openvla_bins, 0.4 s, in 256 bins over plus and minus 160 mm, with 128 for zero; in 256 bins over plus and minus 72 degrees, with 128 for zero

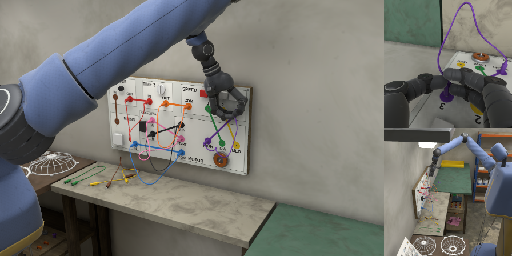R 150 -41 1393, 43 84 33, -80 18 58, 0, tips 0 -12 159, 15 1 160, -15 13 161. Base. Camera 1526, -1 -96 -29

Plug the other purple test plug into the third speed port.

132 124 136 128 128 128 0 128 128 128 128 128 128 128 127 128 128 128 128
